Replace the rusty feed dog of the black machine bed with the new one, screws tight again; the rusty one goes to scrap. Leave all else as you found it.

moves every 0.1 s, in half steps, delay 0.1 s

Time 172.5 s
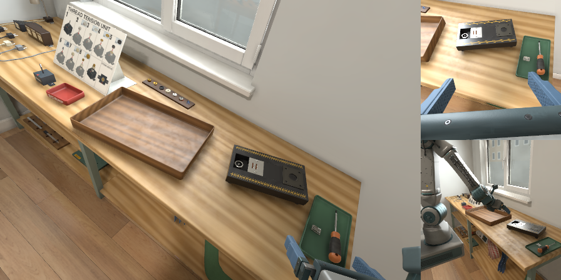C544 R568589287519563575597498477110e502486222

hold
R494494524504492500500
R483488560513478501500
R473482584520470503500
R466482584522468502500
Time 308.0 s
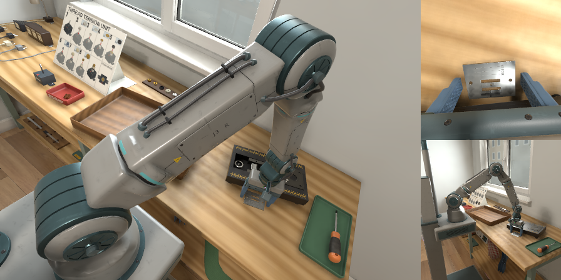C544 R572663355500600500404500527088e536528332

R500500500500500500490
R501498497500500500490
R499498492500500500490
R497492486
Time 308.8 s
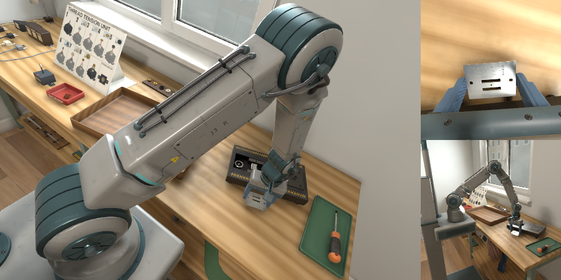C544 R572657351500600501404500527074e535524329

R500424522500486500500
R501454540498474501500
R503482552498466501500
R502496555500462500500
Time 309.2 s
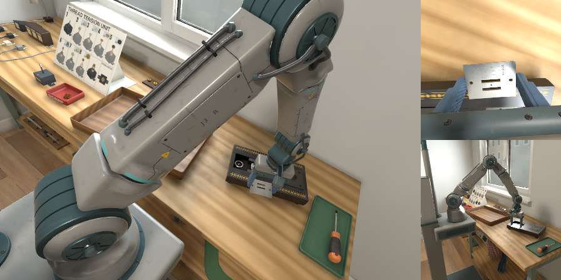C544 R571644357500600500401500514074e528515326

R502502555502462499500
R505502556502464499500
R503502557500464500500
R503502557500464500500
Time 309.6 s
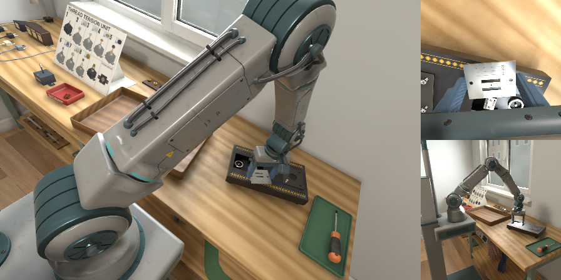C544 R572644368500600500401500487074e529518330

R502504555500462500500
R503508552500462500500e508526525
R507516551502464499500
R509520544502464499500
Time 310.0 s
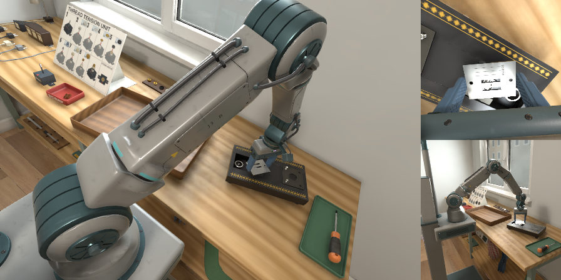C544 R573645379500600500408500461074e531523334

R505518524500466500500
R503510507500458500500
R500504500500436500500
R500500500502414499500
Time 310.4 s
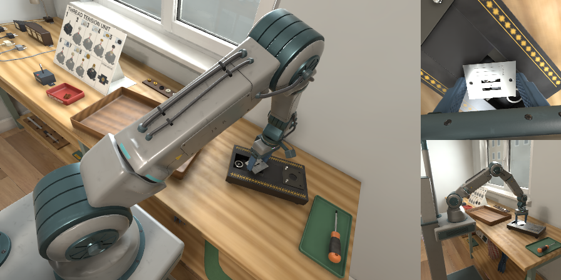C544 R574649384500600500423500436074e534528336

R499500498500404500500
R499500498500414500500
R500500500500450500500
hold
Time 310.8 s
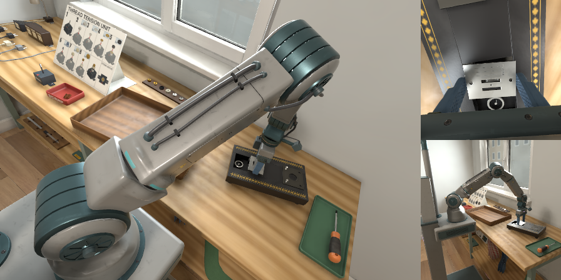C544 R574649384500600500475500403074e538529331

R500500500500498500500
hold
hold
R500502500
R500506500
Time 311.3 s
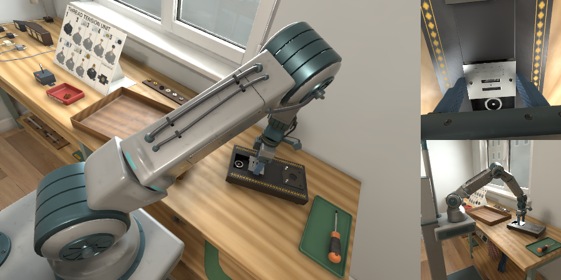C544 R574649384500600500477500403074e539530331

R500508500
R500508500
hold
hold
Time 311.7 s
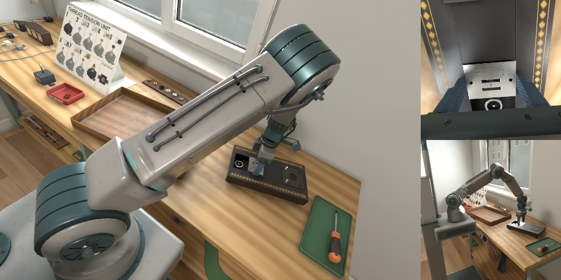C544 R574650384500600500477500403074e539531331

R500502500
hold
hold
R502502499
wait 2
R500502500
hold
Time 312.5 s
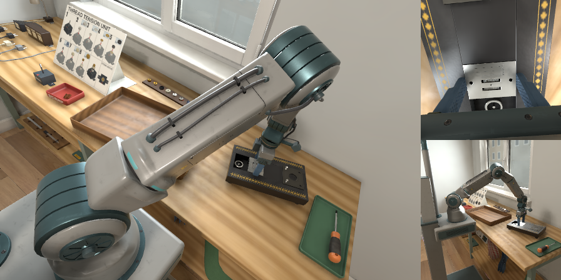C544 R574651384500600500477500403074e539531331

hold
R500500500500500500510
R500500500500500500507
hold
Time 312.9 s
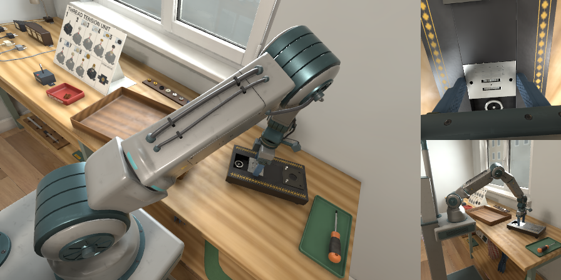C544 R574651384500600501477501403076e539531331

hold
R500496500
R500488500
R518478491500492500500
R547466473500476500500
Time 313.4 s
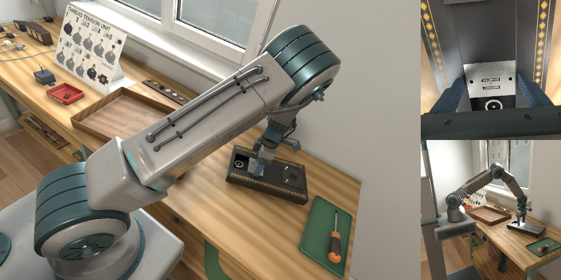C544 R574650384500600500477500403081e539530331

R576468458500466500500
R592480449500462500500
R592494451500462500500
R587500453500464500500
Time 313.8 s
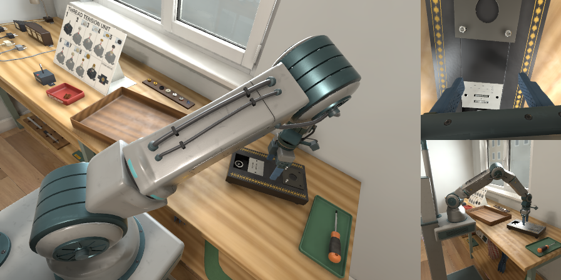C544 R587644376500600500498500400081e544532322

R563500464500474500500
R531500481
hold
hold
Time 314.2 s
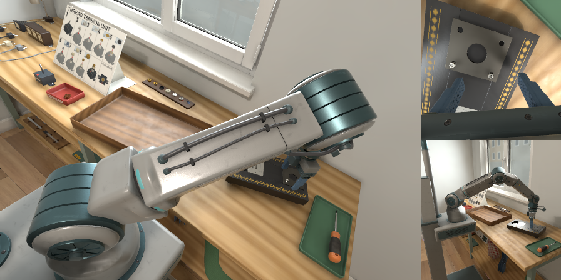C544 R601644369500600500516500401081e550538316

hold
hold
R501508502500488500460
R501514502500476500460
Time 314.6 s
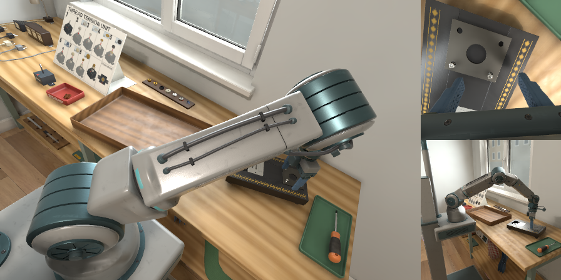C544 R601644369500600500517500401081e550537316

R501520502500470500460
R501518502502466499470
R500512500502448499500
R500504500500432500500
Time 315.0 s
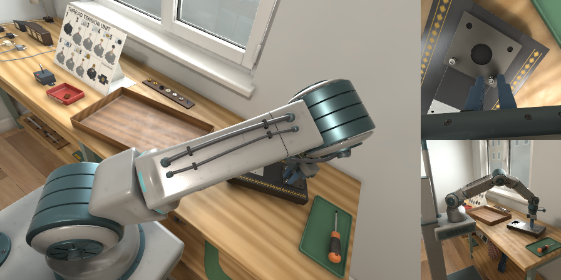C544 R601648370500600500536500407018e552540315

R500500500500450500500
R500500500500480500500
hold
hold
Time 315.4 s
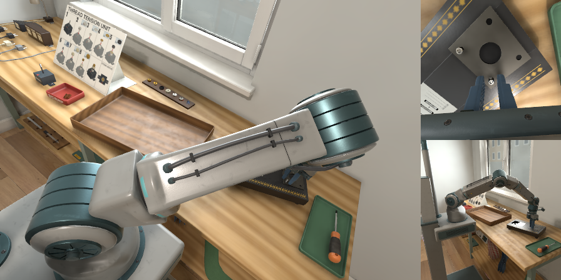C544 R601648370500600501564500423018e553542313

R500500500500500500482
hold
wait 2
R500498500
R500494500
